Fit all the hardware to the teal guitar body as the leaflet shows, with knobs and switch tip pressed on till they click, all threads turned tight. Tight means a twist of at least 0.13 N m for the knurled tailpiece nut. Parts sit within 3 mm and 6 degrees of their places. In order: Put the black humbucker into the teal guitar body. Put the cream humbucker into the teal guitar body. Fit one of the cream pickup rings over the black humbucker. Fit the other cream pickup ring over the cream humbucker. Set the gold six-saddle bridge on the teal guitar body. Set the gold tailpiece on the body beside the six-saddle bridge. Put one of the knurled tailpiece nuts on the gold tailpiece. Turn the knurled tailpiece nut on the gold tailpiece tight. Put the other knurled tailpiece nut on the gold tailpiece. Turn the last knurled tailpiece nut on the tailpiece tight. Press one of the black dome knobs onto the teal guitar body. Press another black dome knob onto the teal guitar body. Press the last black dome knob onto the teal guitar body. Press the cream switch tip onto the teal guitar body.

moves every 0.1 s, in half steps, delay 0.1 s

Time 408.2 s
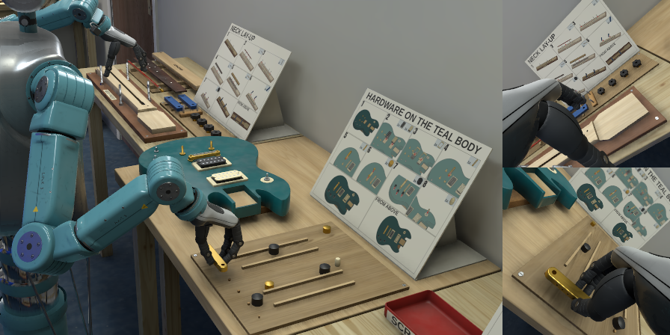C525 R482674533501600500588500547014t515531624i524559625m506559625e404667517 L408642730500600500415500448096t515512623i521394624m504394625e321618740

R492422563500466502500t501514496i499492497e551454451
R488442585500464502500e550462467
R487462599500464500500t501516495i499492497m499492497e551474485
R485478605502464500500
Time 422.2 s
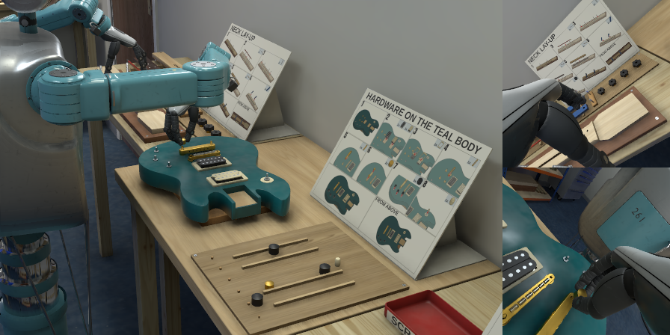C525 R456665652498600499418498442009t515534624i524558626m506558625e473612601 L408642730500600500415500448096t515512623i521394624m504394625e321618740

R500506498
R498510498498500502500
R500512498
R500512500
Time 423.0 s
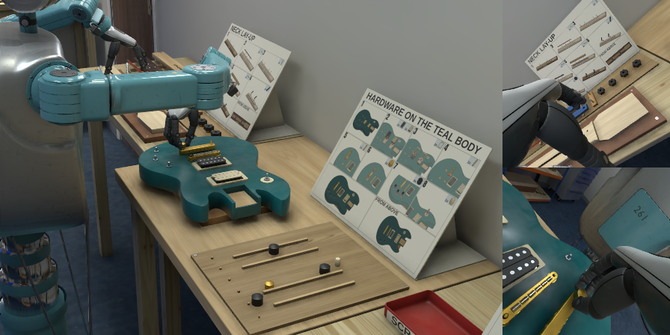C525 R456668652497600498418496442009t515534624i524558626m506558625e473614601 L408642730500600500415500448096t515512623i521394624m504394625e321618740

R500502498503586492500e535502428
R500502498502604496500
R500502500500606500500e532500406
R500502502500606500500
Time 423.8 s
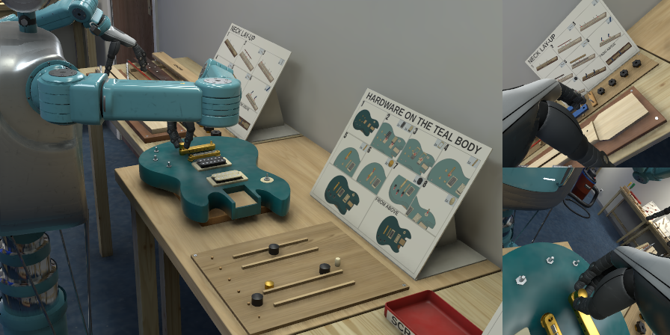C525 R455668652500600499433501575008t514534624i524557625m506558625e482610566 L408642730500600500415500448096t515512623i521394624m504394625e321618740

R502502500502582500500
R500502500500576500500e499474480
R500502500500576500500e501514484
R500502500500578500500
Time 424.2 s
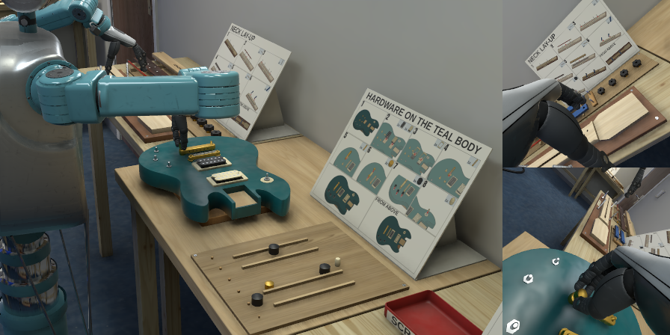C525 R455668652500600499479501598008t514534624i524557625m506558625e481605561 L408642730500600500415500448096t515512623i521394624m504394625e321618740

R500502500500586500500t503514496
R500502500502596500500
R502502502502604500500
R502502502500606500500
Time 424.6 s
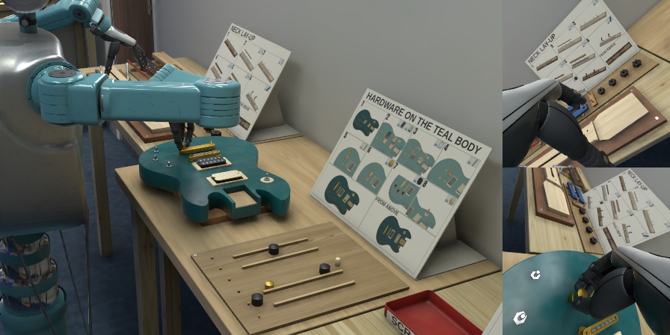C525 R455668652499600500551500586008t514534624i524557625m506558625e482612568 L408642730500600500415500448096t515512623i521394624m504394625e321618740

R500502502500606500500
R500502502500606500500e475510608
R500500500500582498500e476488588
R500500500498542498500
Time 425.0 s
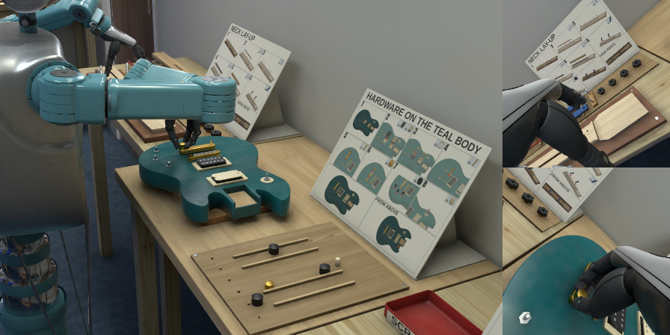C525 R455668652500600502595500532008t514534624i524556625m506558625e478614587 L408642730500600500415500448096t515512623i521394624m504394625e321618740

hold
hold
hold
Rt501507498i499497499m500497499e498488504
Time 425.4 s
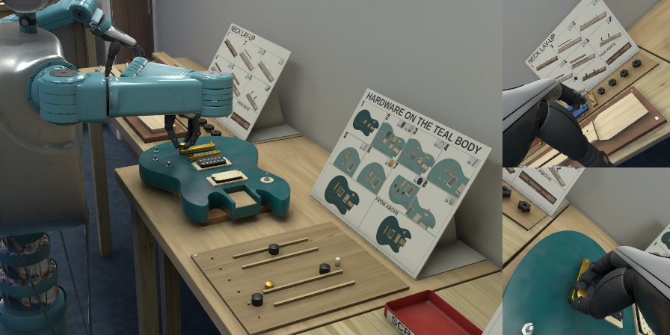C525 R455668652500600501596500526008t514534624i524556625m506558625e478614589 L408642730500600500415500448096t515512623i521394624m504394625e321618740

Rt499500500i500500501m500499500
Rt500499500i500501500m500501500e500480502
R500502500500492500500t500499500i500501500m500502500
R500502500500458500500t500498499i500502499m500503499e512478465
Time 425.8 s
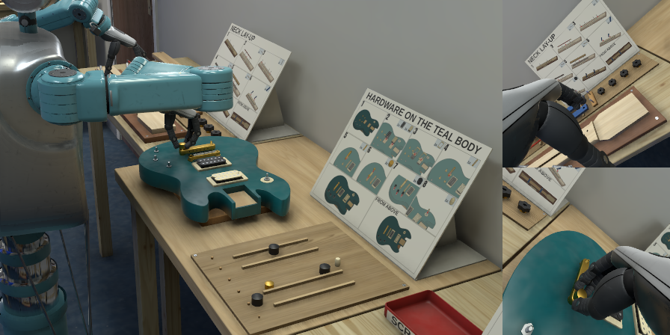C525 R455668652500600501596500529012t514532625i524558626m506559625e478610589 L408642730500600500415500448096t515512623i521394624m504394625e321618740

R500502498500420500500t500498500i500503500m500503500e523488422
R502500496500402500500t501495500i500507500m500506500
R502500496500398500500t501497500
R500498500500396500500m500503500
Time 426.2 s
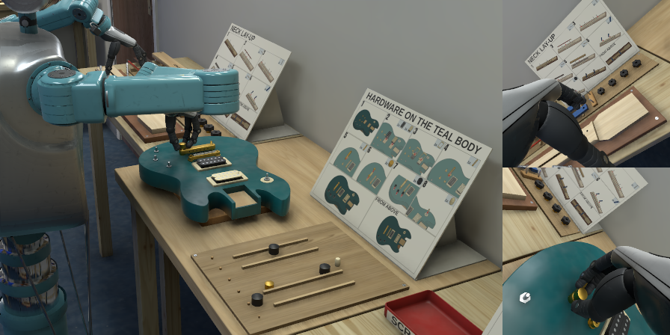C525 R455668651500600500559500581021t514528624i524564625m506565625e482608571 L408642730500600500415500448096t515512623i521394624m504394625e321618740

R500498500500398502500e501476430
R502498500500408502500
R504498500502420502500
R504500502500426502500
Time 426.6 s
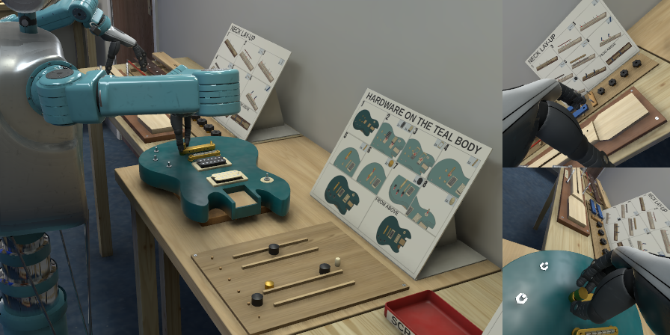C525 R455668651500600499495501600023t515528624i524565626m506565625e481603561 L408642730500600500415500448096t515512623i521394624m504394625e321618740

R504500502500428500500
R502498504502428500500e503534510
R498500502500424500500e502560524
R498500500500412500500
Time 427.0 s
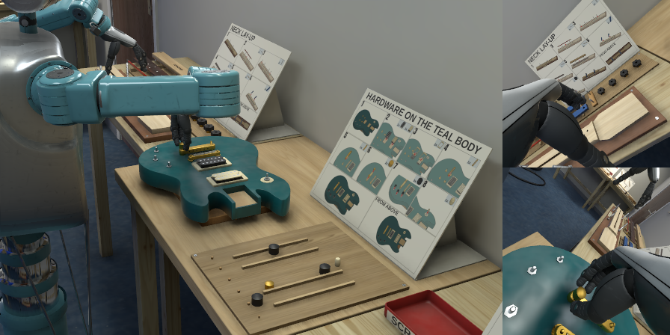C525 R456668652500600500445500583023t515528624i524565626m506565625e482608564 L408642730500600500415500448096t515512623i521394624m504394625e321618740

R500500500500402500500
R500500502500396500500
R498500502500396500500e484512595
R498500502498396500500
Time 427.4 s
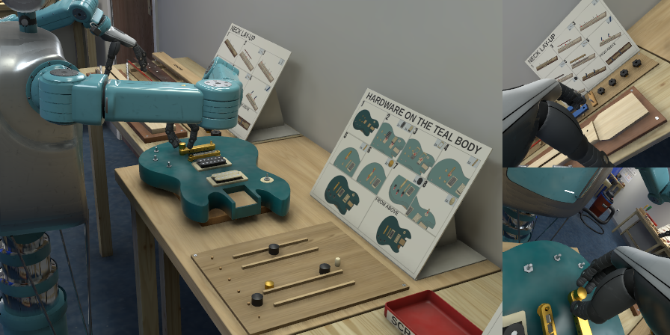C525 R456668652499600500403499524023t515528624i524565626m506565625e480615579 L408642730500600500415500448096t515512623i521394624m504394625e321618740

R500500500498396498500e472488598
R500500500500396498500
R500500502500412498500e469486574
R500500502498452496500
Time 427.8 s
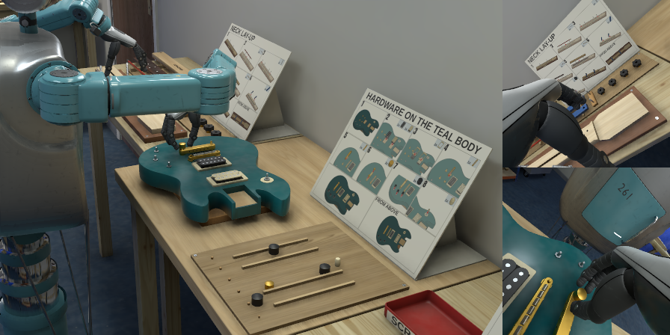C525 R455668652498600500411498454023t515528624i524565626m506565625e475613598 L408642730500600500415500448096t515512623i521394624m504394625e321618740

R502500500500484496500
R502500498500498498500
hold
Rt500504500i499495500m500496500
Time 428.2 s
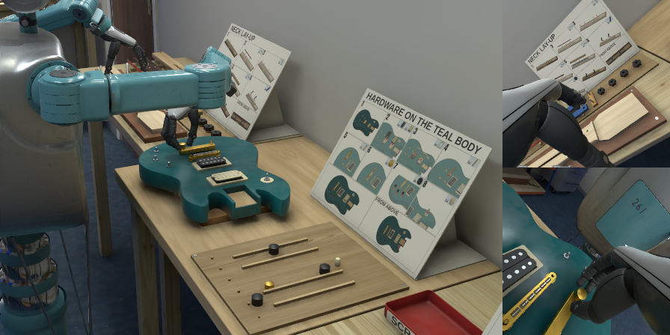C525 R456668652500600500414499448023t515528624i524565626m506565625e474612599 L408642730500600500415500448096t515512623i521394624m504394625e321618740

Rt500505500i499494500m500495500
R500500498500500498500i500494500m500495500
Rt500504500i500494500m500495500
R502500500500502500500t500504500i500494500m500495500
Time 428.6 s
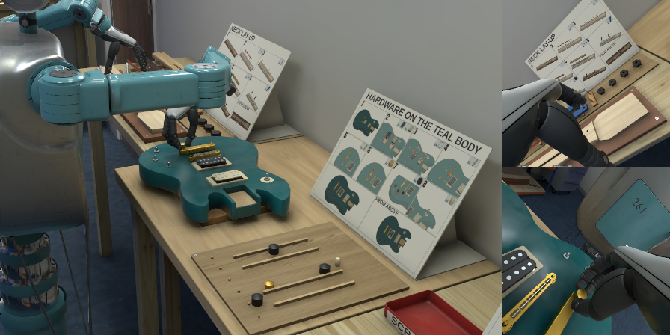C525 R456668652500600499414500448013t515532624i524560626m506561625e474612599 L408642730500600500415500448096t515512623i521394624m504394625e321618740

Rt500499500m501500500
R502500500500516500500t501504498i499497498m500498498
R502502500502554498500t501510497i498495497m500495497
R502502500502586500500t502514496i498493497m499493497e529502430
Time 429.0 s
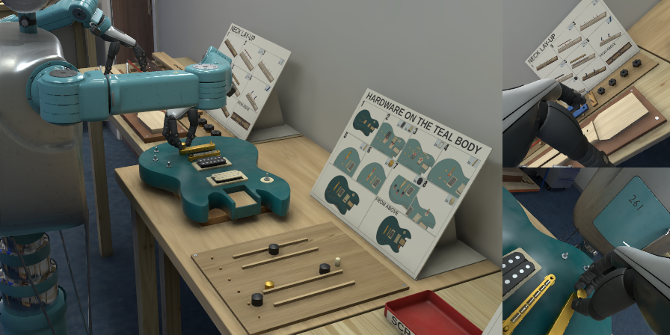C525 R456668652501600499407501464010t515534624i524558626m506559625e476613595 L408642730500600500415500448096t515512623i521394624m504394625e321618740

R502500500500600500500
R502500500500604500500
R502500500502606500500i498492497m500493497e524492402
R502500500502606502500
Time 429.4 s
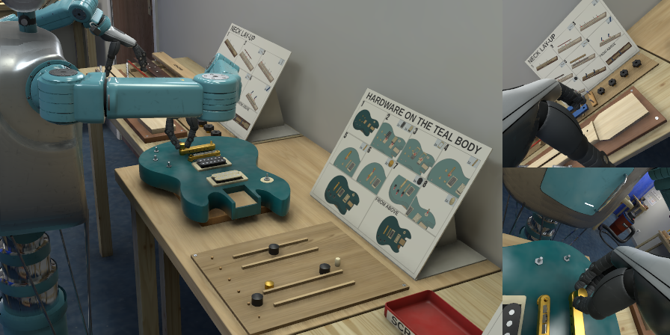C525 R456668652501600499407501537008t515535624i524558626m506559625e481612576 L408642730500600500415500448096t515512623i521394624m504394625e321618740

R502500500502604502500e509470419
R502498500502598500500
R502500500502586500500e499446458
R504500500502574502500
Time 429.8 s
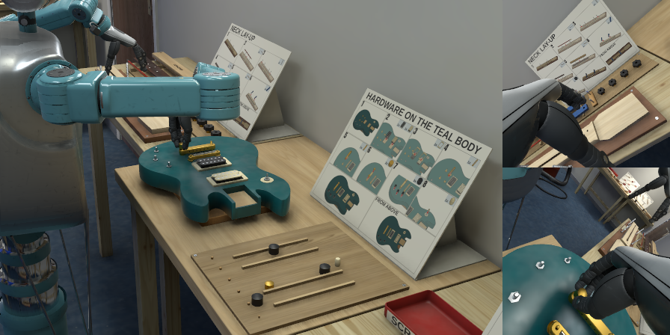C525 R455668651500600499453501588008t515535624i524558626m506558625e481604563 L408642730500600500415500448096t515512623i521394624m504394625e321618740

R502500498502568502500e495450488
R502500498500568500500
R502500498500568500500
R502500498500574500500
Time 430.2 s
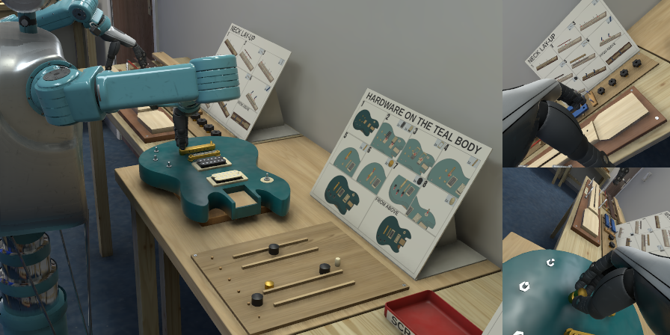C525 R455668651499600499500501600008t516535624i524558626m506559625e481598562 L408642731500600500415500448096t515512623i521394624m504394625e321618740

R502500500500586500500t500511496
R502500500500598500500
R502500500502604498500e495514578
R502500500502604498500
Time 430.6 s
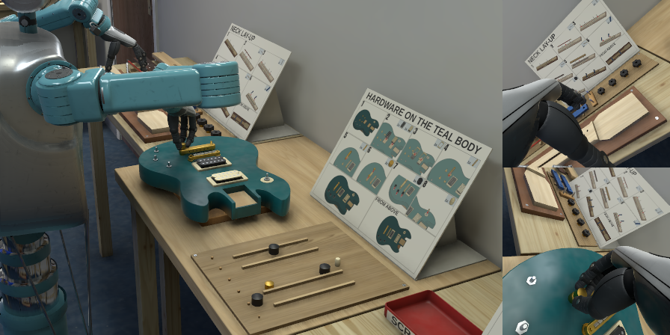C525 R455668651499600500563501577008t515535624i524558626m506558625e481603573 L408642730500600500415500448096t515512623i521394624m504394625e321618740

R502500500500604498500e481512599
R500498498500592500500i499492497m500495498
R500498498500554498500
hold
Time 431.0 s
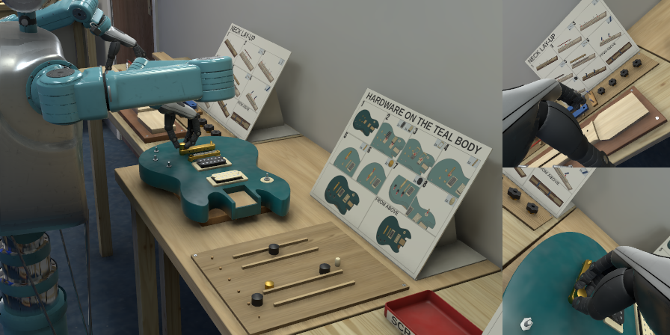C525 R455668652499600501596500527008t515534624i524557625m506558625e478606590 L408643731500600500415500448096t515512623i521394624m504394625e321618740

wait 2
Rt500508498i499496499m500497499
Rt500502500i500499500m500499500
Rt500499500i500501500m500501500
R502500498500492500500t500499500i500501500m500501500
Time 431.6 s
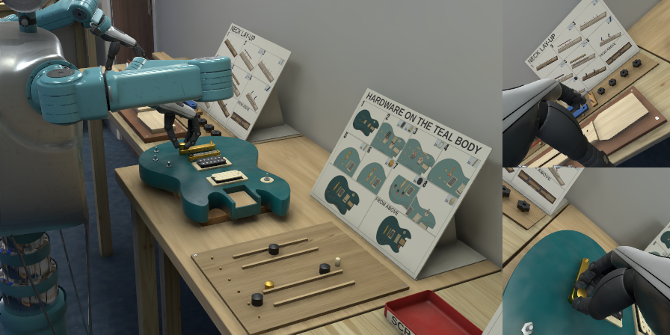C525 R455668652500600501597500526010t515533624i525558626m506559625e477606590 L408642730500600500415500448096t515512623i521394624m504394625e321618740

R502500498498456502500t500498499i500502499m500502499
R502500500498420502500t500498500i500502500m500503500e521480424
R502500498500402500500t500496500i500504500m500505500
R500500498502396500500t500496500e515484401
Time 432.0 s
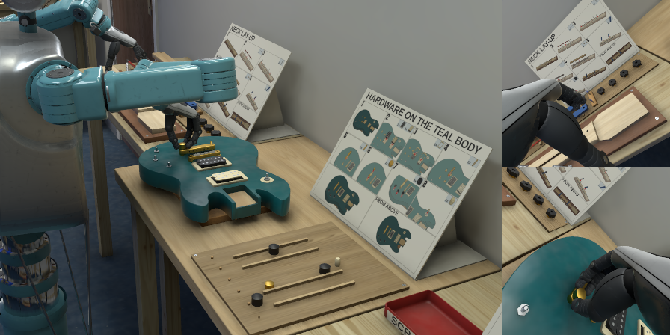C525 R456668651499600499574501567016t515530624i525561625m506562625e481603577 L408642730500600500415500448096t515512623i521394624m504394625e321618740

R500500500500394500500t500498500m500502500
R500500500500396502500t500501500i500502500m500501500
R500498500502410502500t500501500i499502500e497466456
R500496500502426502500i499502500m500501500
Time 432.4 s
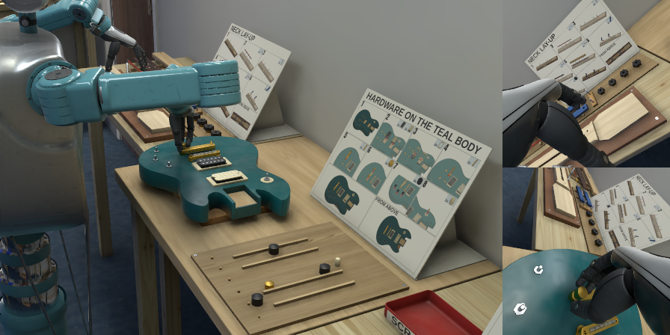C525 R455668651500600499511501599020t515529624i525564625m506565625e481598563 L408642730500600500415500448096t515512623i521394624m504394625e321618740

R502498502502434500500t500499500
R502500502502436500500
R502498502500438500500e504526504
R500498502500438502500e508564503
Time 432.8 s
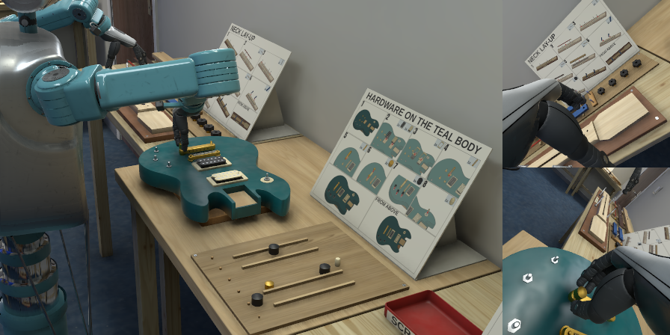C525 R456668651500600499465501594022t515528624i524565626m506565625e481597563 L408642730500600500415500448096t515512623i521394624m504394625e321618740

R500500502500428502500e507582516
R500502500500412500500
R500502500500400500500
R498500502500396500500
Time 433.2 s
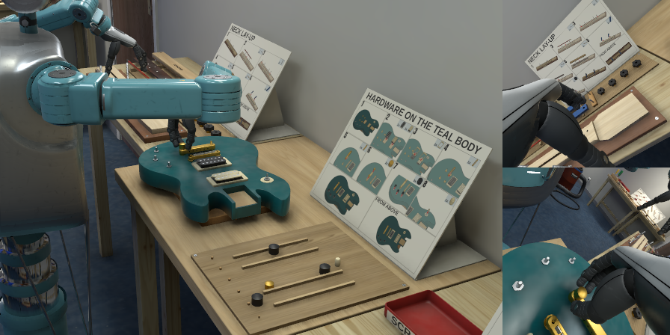C525 R456668651500600499417500556022t515528624i524565626m506565625e482611571 L408642730500600500415500448096t515512623i521394624m504394625e321618740

R498500502500396500500e482512593
R500500502500396498500
R500500500500396498500e470492596
R500502500500396498500
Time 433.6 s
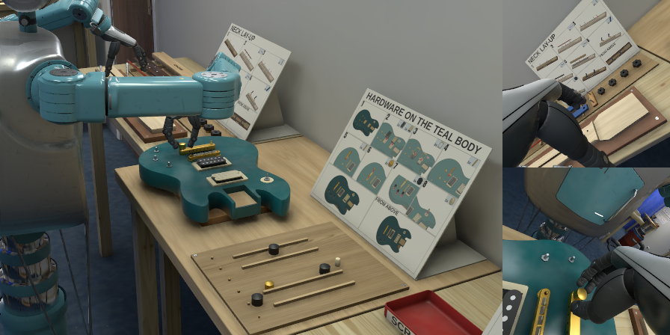C525 R456668652499600500401499483022t515528624i524565626m506565625e477613590 L408642730500600500415500448096t515512623i521394624m504394625e321618740

R500500502500420496500e472486566
R500500500498460496500
hold
hold
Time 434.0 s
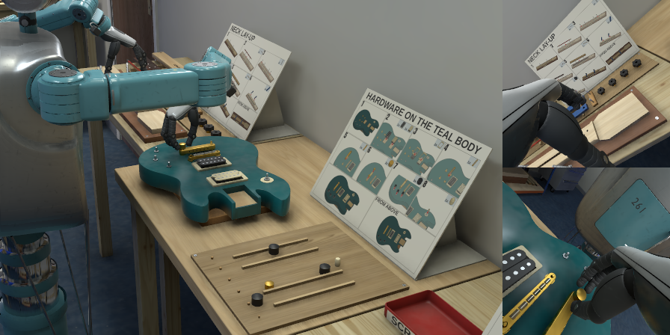C525 R455668652500600500414500449022t515528624i524565626m506565625e474611599 L408642730500600500415500448096t515512623i521394624m504394625e321618740

hold
hold
R500500502t500502500i500497500m500498500
Rt500504500i500494500m500495500
R500500502502502500500
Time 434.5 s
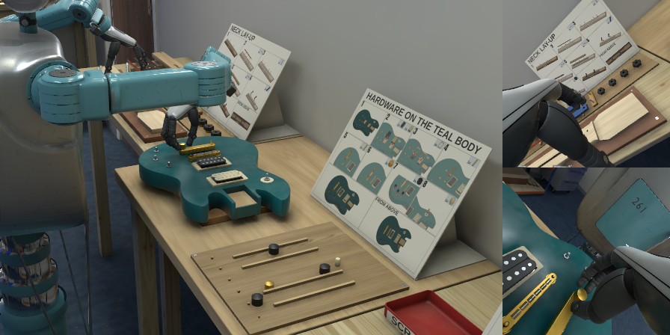C525 R456668652500600499414500449020t515529624i524564626m506564625e474611599 L408642730500600500415500448096t515512623i521394624m504394625e321618740

Rt500504500i500494500m500495500
Rm500495500
R500500500500508500500t500503501i500499500m501500500
R502502500500542500500t501502500i499497499m500499499
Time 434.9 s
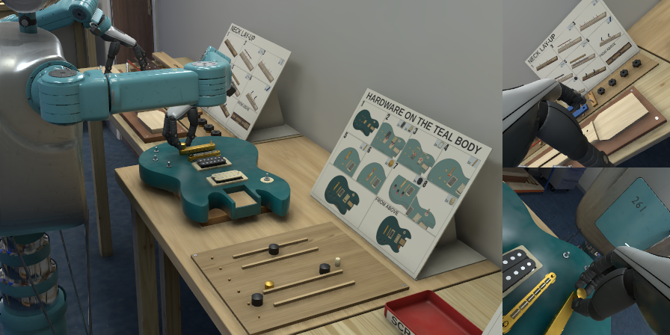C525 R455668652500600500413500450012t515532624i524559626m506559626e474611598 L408642730500600500415500448096t515512623i521394624m504394625e321618740

R502502500500578500500t501507498i499494498m500497498e526502442
R502500500500596500500t501511496i498492497m499494497
R502500500500602500500t501511496i498492497m499493497e528494412
R502500500502604500500t502511496
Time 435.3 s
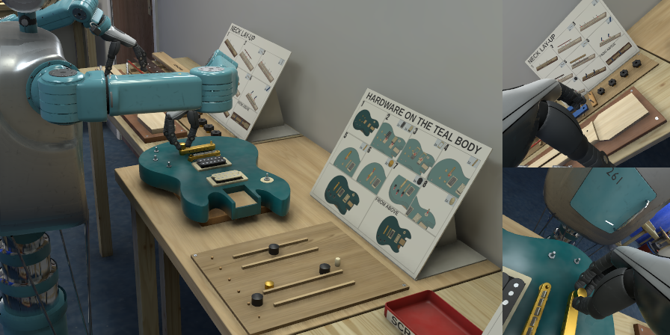C525 R456668652501600499400501504009t515535624i524558626m506559625e480611583 L408642730500600500415500448096t515512623i521394624m504394625e321618740

R502498500502604500500
R502498500502602500500m500495498e511472419
R502500502502598502500e504454438
R502498502502586502500e499442456
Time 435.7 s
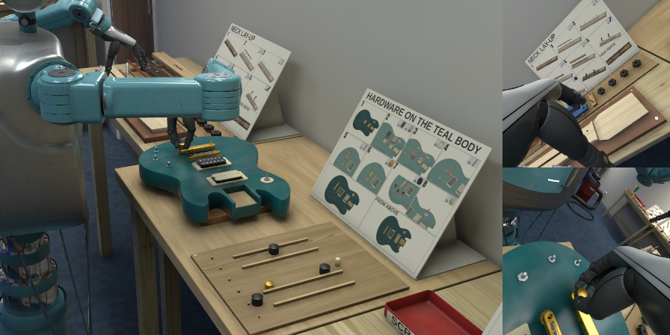C525 R456668652501600498430502571008t515535624i524558625m506558624e482605566 L408642730500600500415500448096t515512623i521394624m504394625e321618740

R502498500502572500500
R502498500502564500500e492444495
R502498500500562500500
R500500500500562500500
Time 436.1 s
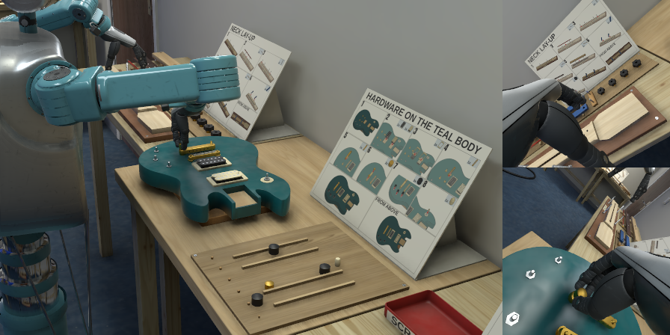C525 R455668652500600499476501597008t515535624i524558625m506558624e480594564 L408642730500600500415500448096t515512623i521394624m504394625e321618740

R500500500500562500500
R500500500500568500500
R500500500500584500500e500520536
R500498502502598500500
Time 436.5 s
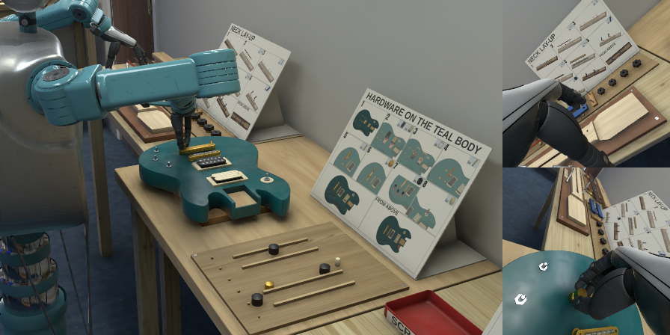C525 R455668651499600499524502597008t515535624i524558625m506558624e481597567 L408642730500600500415500448096t515512623i521394624m504394625e321618740

R500498502502604500500
R500498502500604500500e484512597
R500498502500604498500
R500498500500588498500
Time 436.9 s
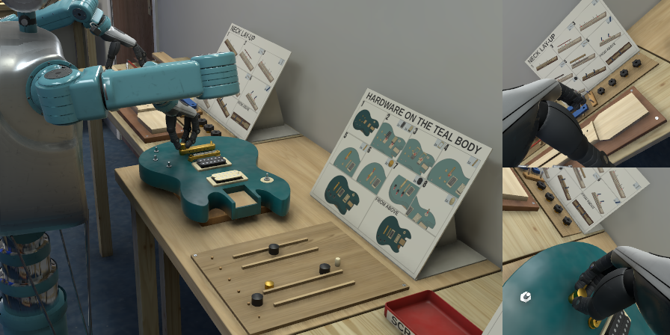C525 R455668652499600500584501554009t515534624i524557625m506558624e479601585 L408643730500600500415500448096t515512623i521394624m504394625e321618740

R500498500500548498500e485504545
hold
R500498500498502500500
hold
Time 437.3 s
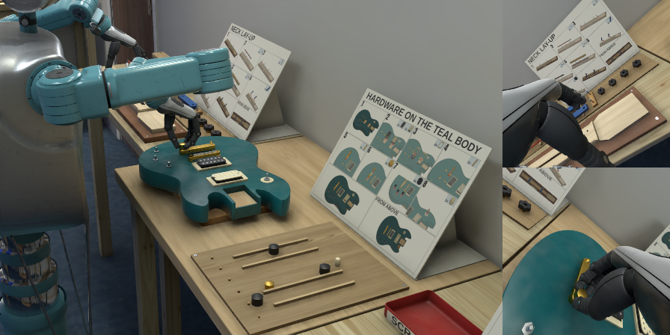C525 R455668652500600501596500526009t515534624i524557625m506558624e477601591 L408642730500600500415500448096t515512623i521394624m504394625e321618740

hold
Rt501512496m500497499
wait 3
Rt501507498i499496499m500498499
Rt500501500i500499500m500499500
Rt500499500i500501500m500501500
R502498500500492500500t500499500i500501500m500502500
R502498500500458500500t500498500i500502500m500503500
